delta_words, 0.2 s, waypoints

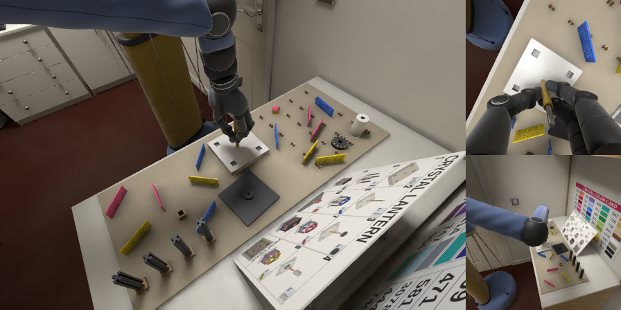R -32 500 464, 7 100 0, 88 -6 -47, 0, tips 0 -11 175, 15 12 178, -15 0 173. Base. Camera 1472, -6 79 61, 100 7 0

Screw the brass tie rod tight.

R left 1 away 1 cw 17t500518490i500480490m500493496 B500500500
